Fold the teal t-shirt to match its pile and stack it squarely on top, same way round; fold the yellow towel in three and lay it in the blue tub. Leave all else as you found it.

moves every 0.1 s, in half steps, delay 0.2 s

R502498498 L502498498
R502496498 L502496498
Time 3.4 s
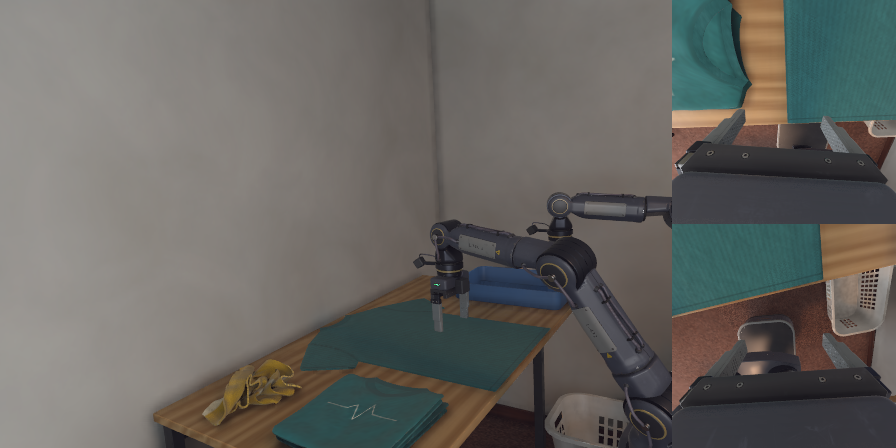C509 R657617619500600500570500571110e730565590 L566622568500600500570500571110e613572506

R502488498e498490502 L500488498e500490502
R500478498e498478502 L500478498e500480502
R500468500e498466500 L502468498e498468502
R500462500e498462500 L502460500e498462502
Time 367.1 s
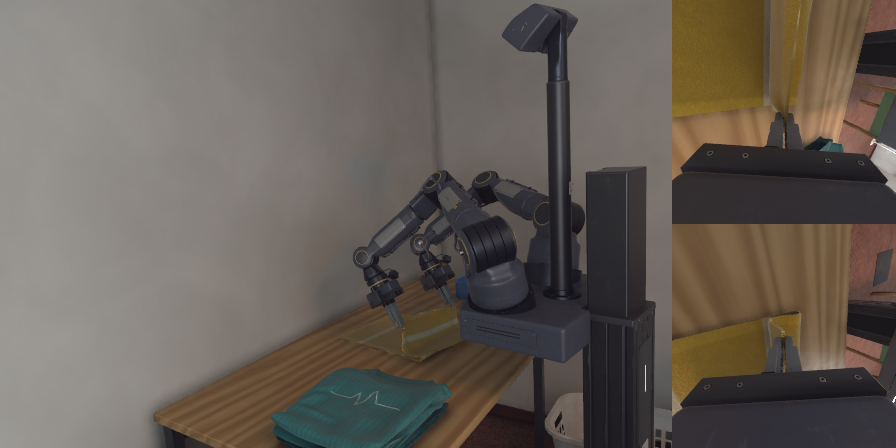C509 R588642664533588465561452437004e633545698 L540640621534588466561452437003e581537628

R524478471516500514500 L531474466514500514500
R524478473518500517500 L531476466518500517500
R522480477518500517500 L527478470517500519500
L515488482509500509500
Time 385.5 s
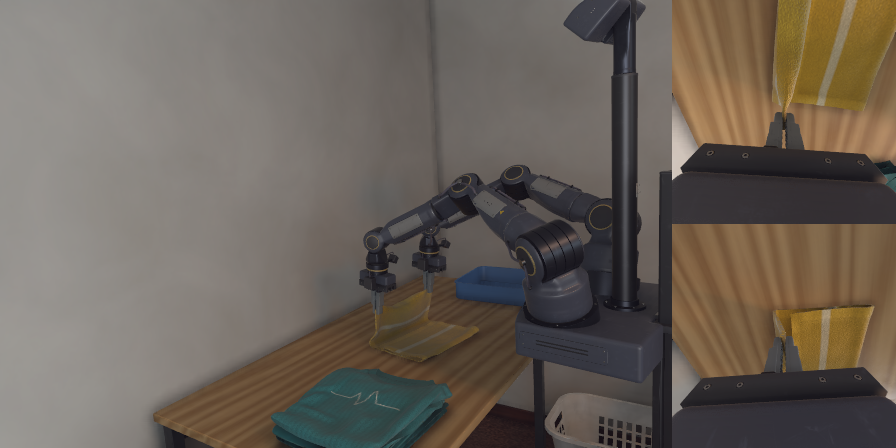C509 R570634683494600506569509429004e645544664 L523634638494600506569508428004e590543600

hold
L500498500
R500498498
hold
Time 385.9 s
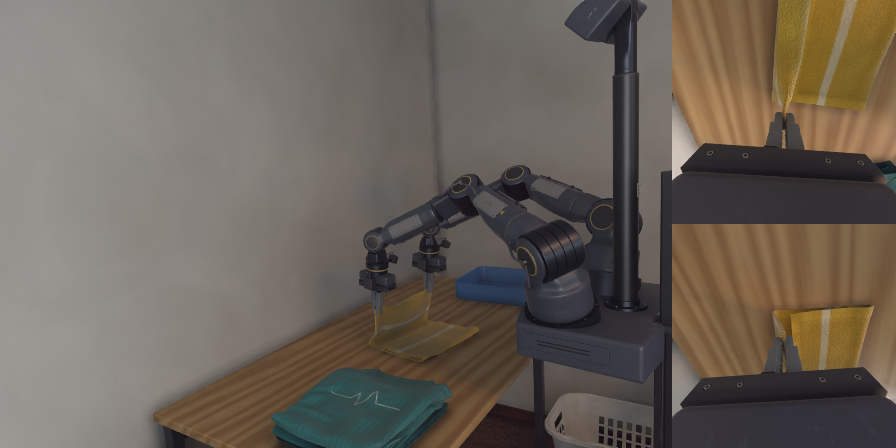C509 R570634683494600506569508429004e645544664 L523634638494600506569508428004e589543600

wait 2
R507498493504500503500 L507500493504500503500
R514500486509500507500 L512500488507500507500
R521500479512500512500 L521500481512500512500
R526502474516500514500 L526502475516500514500
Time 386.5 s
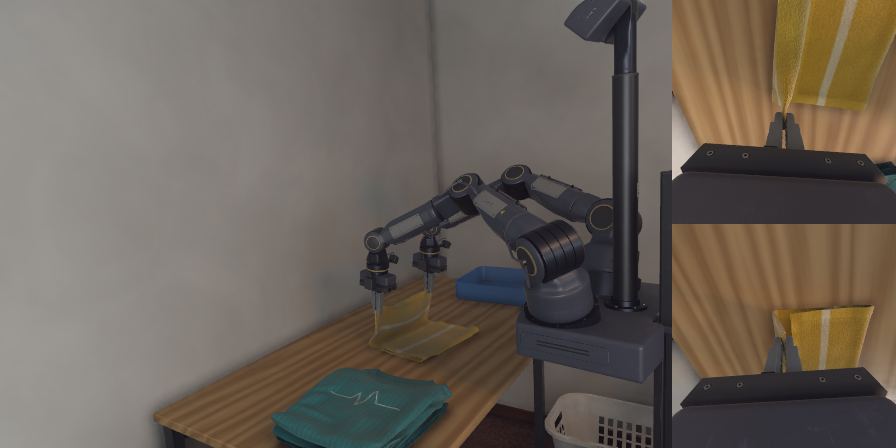C509 R571634682492599508569512429004e646542664 L524635637492599508569511429004e592541600

R528506472518500517500 L528506474518500517500
R528508472518500517500 L526508474518500517500
R528510474516502516500 L524510473518500517500
R526510472518502517500 L524512473518500517500
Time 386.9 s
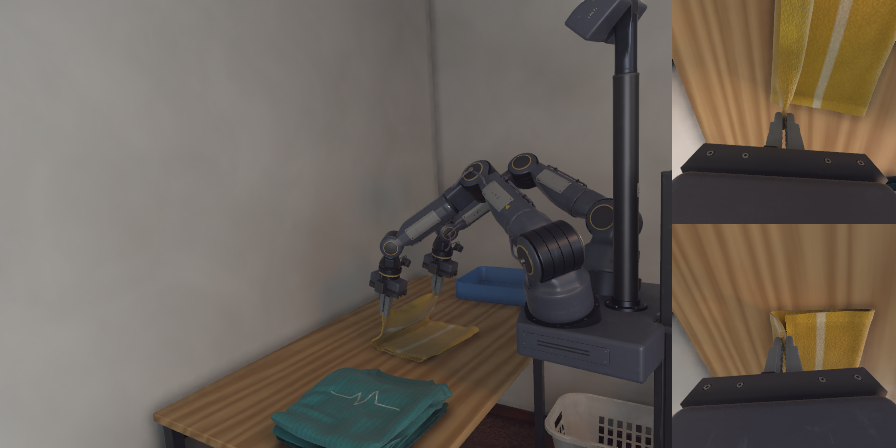C509 R577636677481596520567527431004e651533663 L529636632482596520567527431004e599533598

R526512472518500517500 L526512475520500517500
R526512472518500517500 L526512474518500517500
R522512477514500512500 L522514473510500514500e475478480
R517512482511500510500 L515514478509500509500e534516519
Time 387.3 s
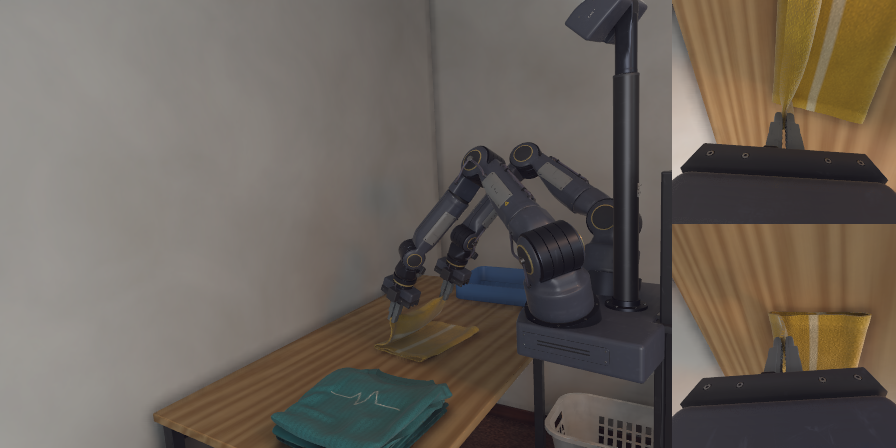C509 R583639671470590531563543435004e650525658 L534639627471590532563543435004e593522590

R516512486509500509500 L514510490511502510500e567540540
R516514484511500510500 L512510490512500512500e571550541
R519518481514500512500 L515516482514500514500e582566544
R520524477516500514500 L517522478516500516500e590586546
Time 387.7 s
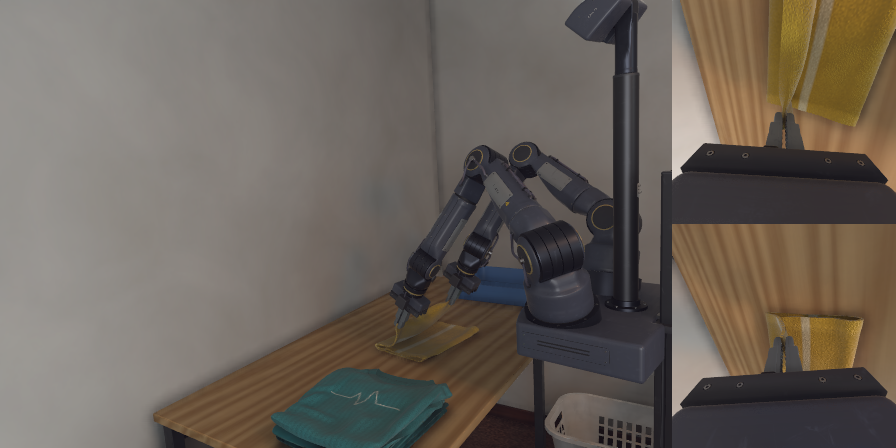C509 R586641668465586537560551438004e650527659 L538642624465586537560551438004e603527596

R520526477516500516500 L517524480517500519500e589598539
R519526479516500516500 L517524482518500517500e579598530
R517528480516500516500 L517526480518500517500
R517528480516500514500 L517528480516500514500
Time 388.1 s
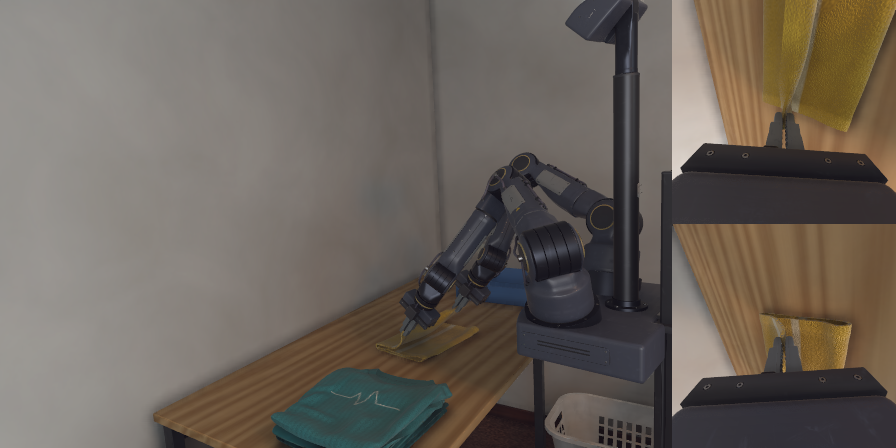C509 R590647664456578546554563444004e651538665 L541647620456577546553563444004e620545603

R517530480516500514500 L515530482514500514500
R515528482514500512500 L513528484514498512500
R510524487512500512500 L510524489513500510500e524560500
R505512493509500507500 L505512493509500507500e506534499
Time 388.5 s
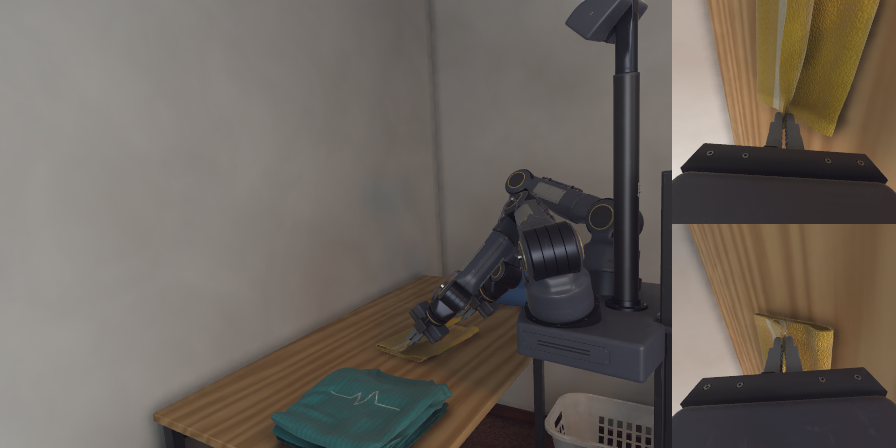C509 R593653660449568553547573451004e649552669 L545653616449568553547573451004e631563605

R503506496e492512499 L501506496e502514500
hold
hold
hold
